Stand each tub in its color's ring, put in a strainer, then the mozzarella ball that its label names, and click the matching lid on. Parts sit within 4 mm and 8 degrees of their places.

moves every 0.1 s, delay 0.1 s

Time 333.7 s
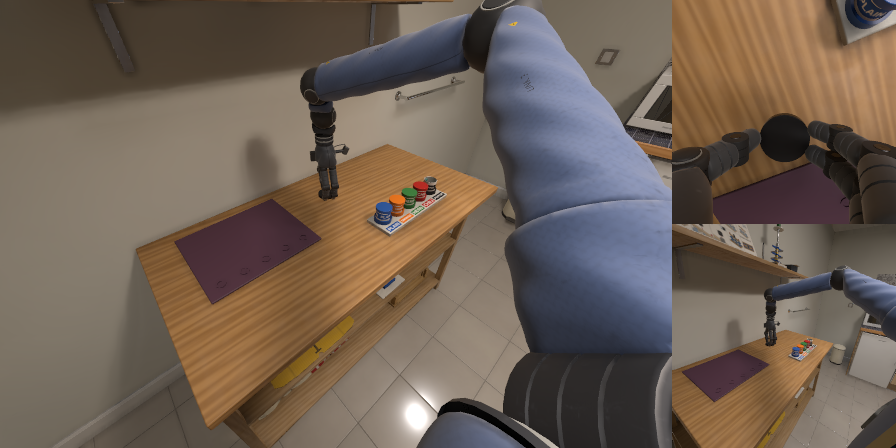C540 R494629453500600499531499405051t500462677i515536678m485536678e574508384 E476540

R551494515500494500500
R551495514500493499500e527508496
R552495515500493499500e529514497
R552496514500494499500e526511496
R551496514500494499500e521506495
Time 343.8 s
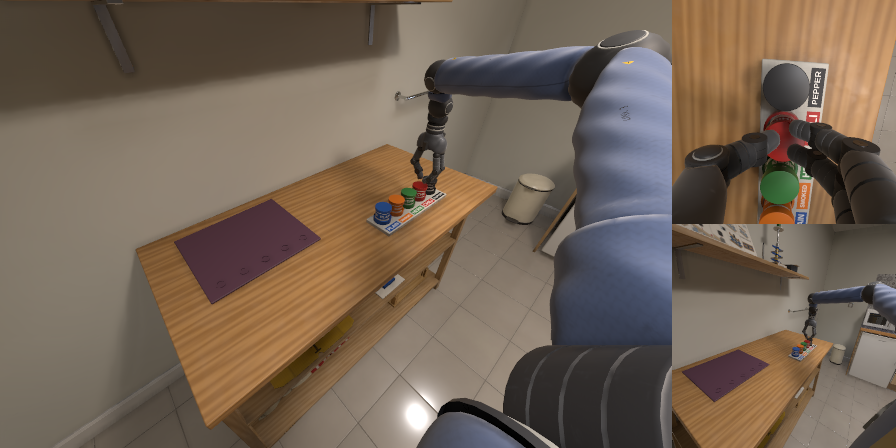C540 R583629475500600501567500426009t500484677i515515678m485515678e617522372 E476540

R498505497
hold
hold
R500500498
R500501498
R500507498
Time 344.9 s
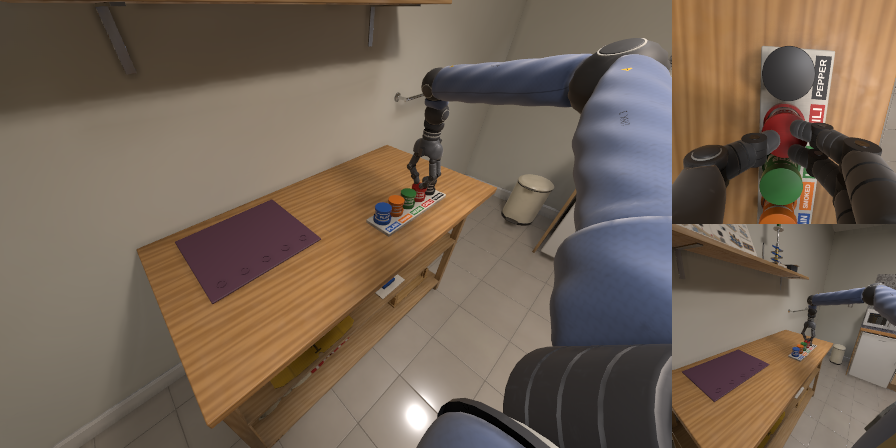C540 R582633475499600501567501426009t500484675i515516677m485516677e617525374 E476540

Rt500505499i500496499m500496499
R501518498t500508497i500493498m500493498
R501507497t500510497i500491498m500491498
R500494495t500510497i500491498m500492498
R495487491t500506498i500495499
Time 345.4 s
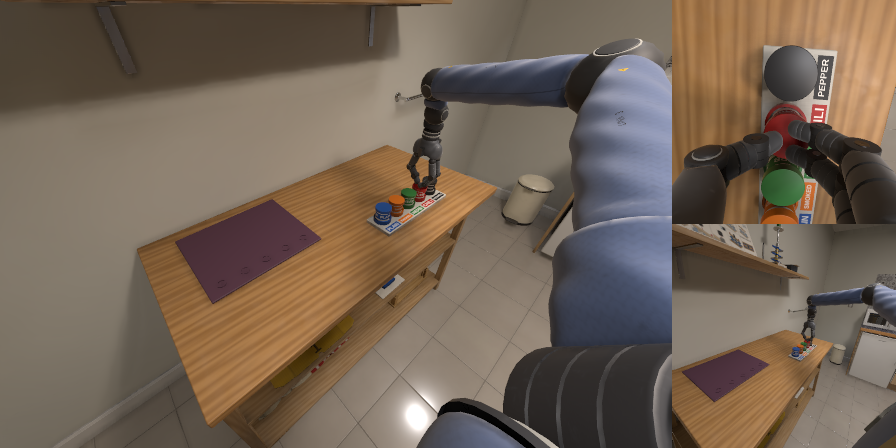C540 R582633475500600500567501426000t500489673i515512675m485511675e617525374 E476540

R486482485t500490504i500507503m500507503
R477485477t500489505e504493496
R472493474e503496497
R474502477e502501499
R480507481
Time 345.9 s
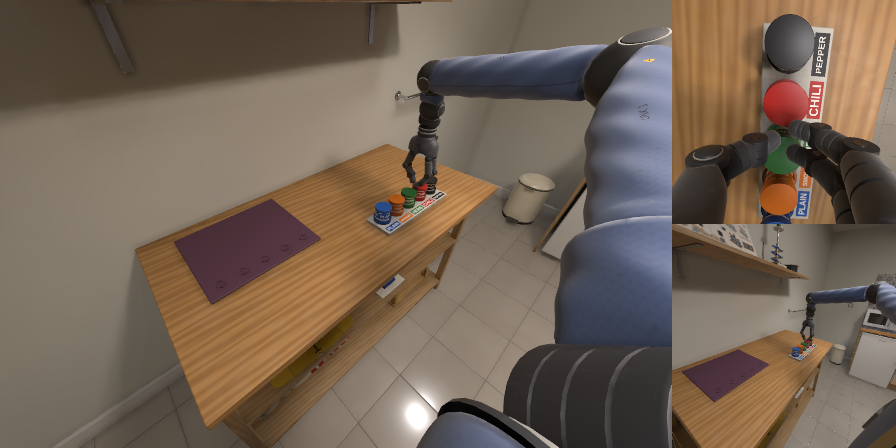C540 R573628466500600501567500426008t500484676i515515677m485514677e621521370 E476540

R488508489
R495507495
hold
R500500498
hold
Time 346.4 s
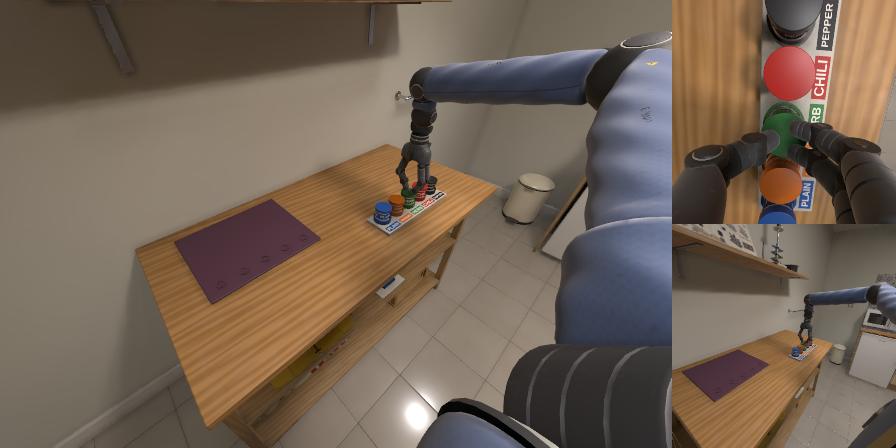C540 R568632461500600500567500426009t500483677i515515678m485515678e622522369 E476540

hold
R500507499
R500514499
R500517498
R501520498m500500501
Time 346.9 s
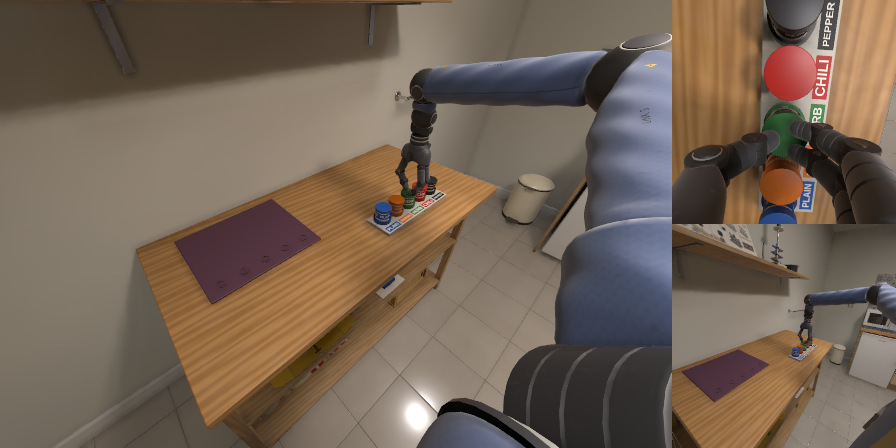C540 R567633462500600501567501426009t500484676i515516677m485516677e622523370 E476540

R501521498t500500501
Rt500503500i500497500m500497500
Rt500506498i500495499m500495499
R502518497t500507497i500493498m500494498
R502507497t500507498m500493499
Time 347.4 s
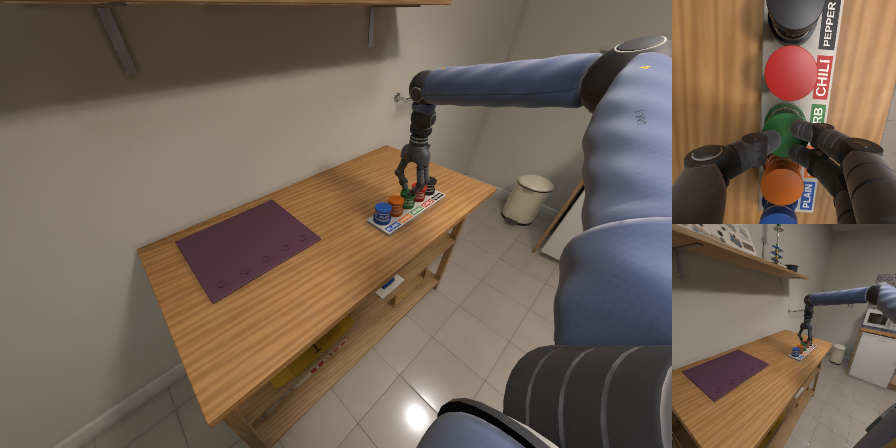C540 R567633463499600501567501426009t500485675i515517677m485516677e621524372 E476540

R501493496t500505499i500496500m500496500
R494486491t500502500
R486483485t500500501e501491497
R477486477t500490504i500506503m500506503
R472493474
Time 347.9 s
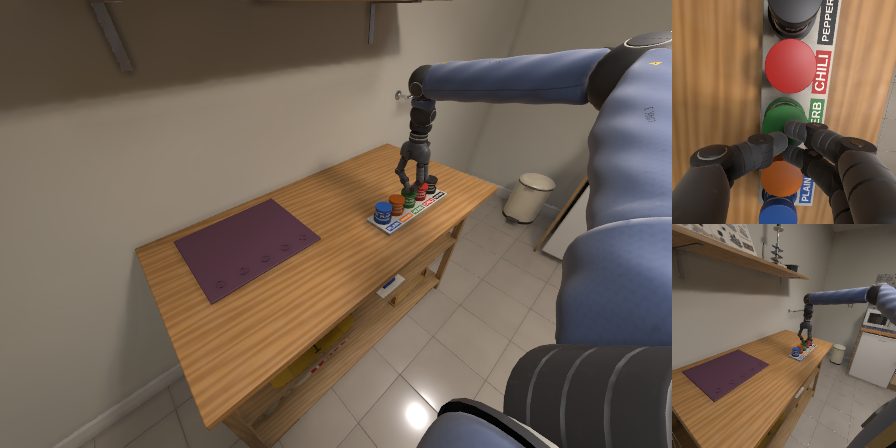C540 R565630458500600500567500426000t500492673i515509675m485509675e622521368 E476540

R473502476
R478506481
R488508489m500501500
R496507495m500501500
R499504498
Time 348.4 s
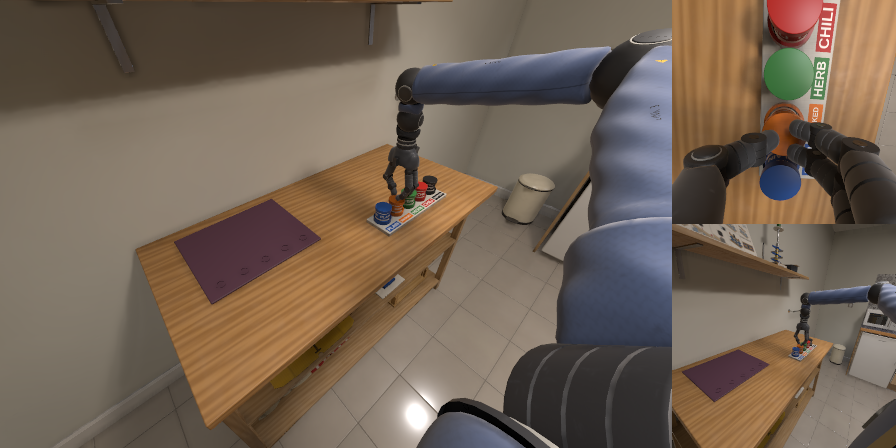C540 R554631449500600500567500426009t500483676i515515678m485515678e623522368 E476540

hold
hold
R500507499
R500514499t500500501
R500518498
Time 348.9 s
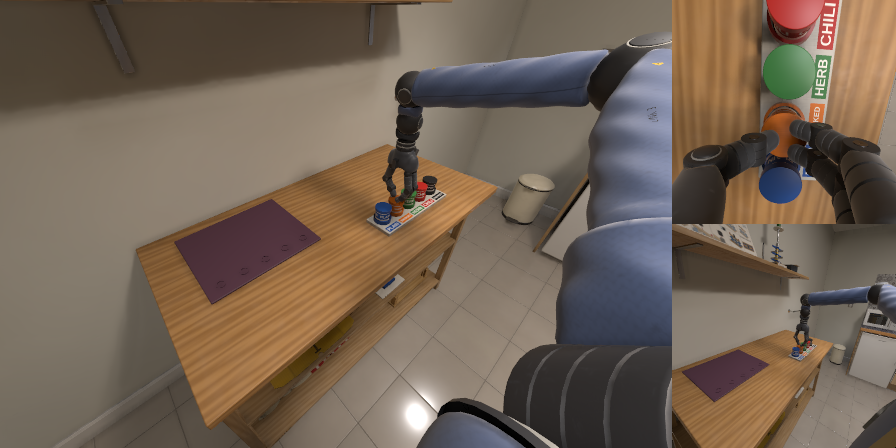C540 R553633449500600500567500426009t500483676i515516678m485515678e623523369 E476540

R500520498
R501521498t500501500i500499500m500499500
Rt500503499i500496499m500496499
Rt500505499i500495499m500495499
R501519498t500507498i500493499m500493499e498504502
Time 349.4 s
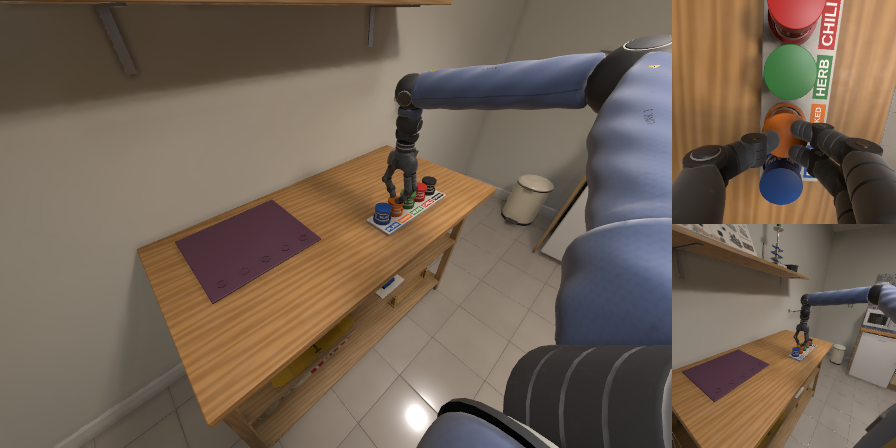C540 R553633451499600501567501426008t500484675i515516677m485516677e622523371 E476540

R501507497t500510497i500491498m500491498
R500494496
R494487491t500505498i500495499m500496499
R486483485t500491504i500507503m500507503
R477487477
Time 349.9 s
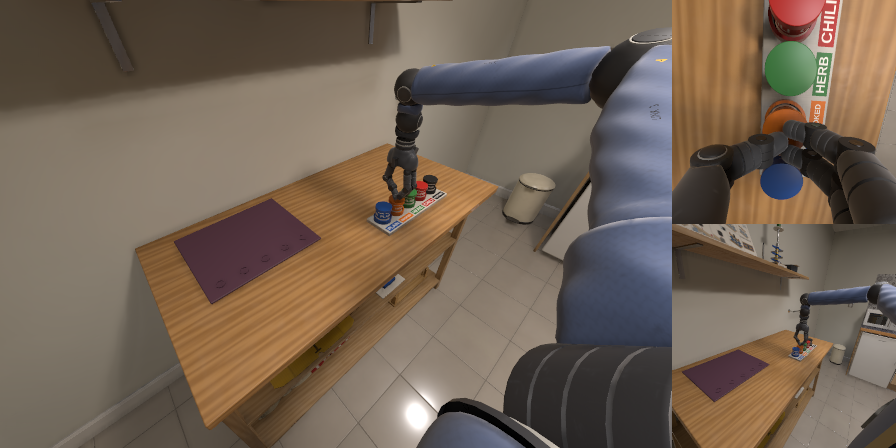C540 R552630447500600500567500426000t500493672i515508675m485508675e622521368 E476540

R473494474
R474501477e494499504
R479506482
R488508489
R496508495
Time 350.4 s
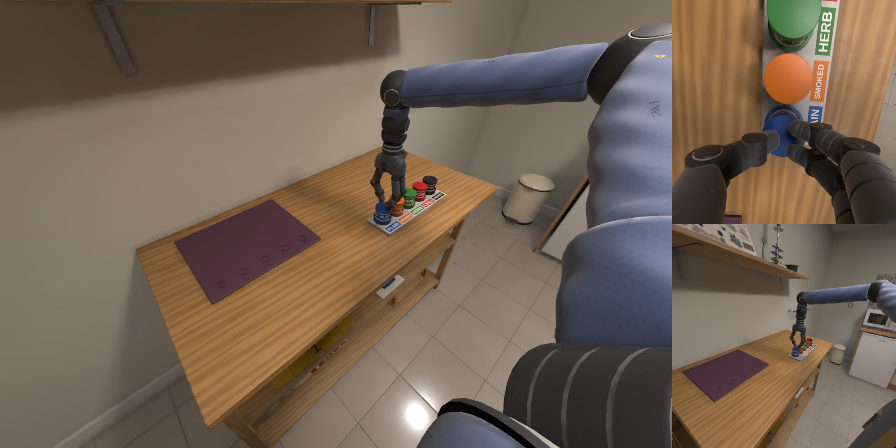C540 R540631437500600500567500426009t500484676i515515678m485515678e621520369 E476540

hold
R500500499
hold
Rt500499501
R500501499
R500507498t500498501
R500514498
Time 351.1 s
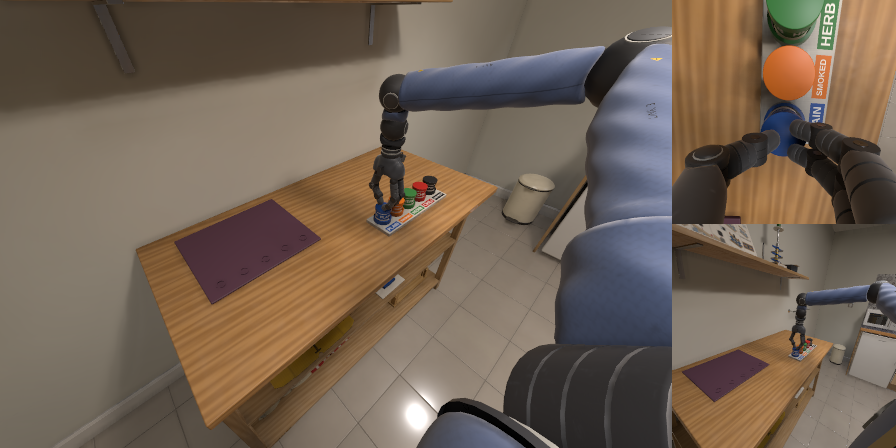C540 R540632437500600500567500426008t500484676i515516678m485515678e621521370 E476540

R501518498
R501520499
R501521499t500498501m500501501
Rt500501500i500498500m500498500
R501521498t500504499i500496499m500496499
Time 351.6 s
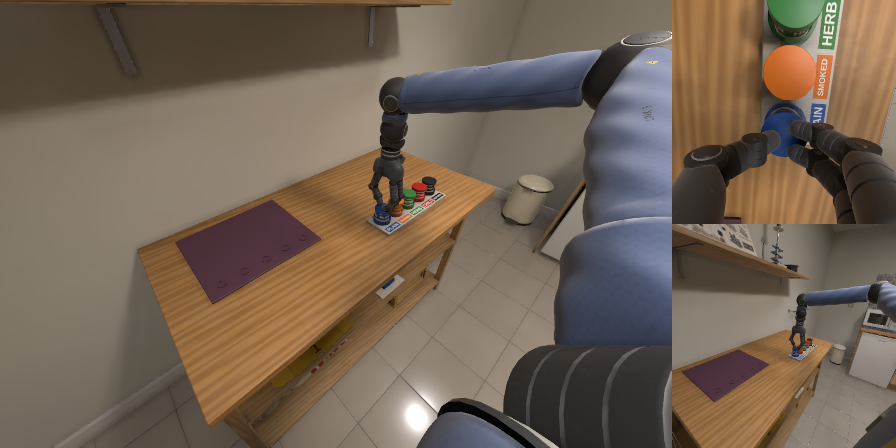C540 R540633438499600501567501426009t500484675i515516677m485516677e621522372 E476540

R501518498t500508498i500493499m500493499
R501507498t500510497i500491498m500491498
R502494497t500511497i500491498m500491498e501496498
R501484497t500506498i500495499m500496499
R499476497t500490504i500506503m500507503
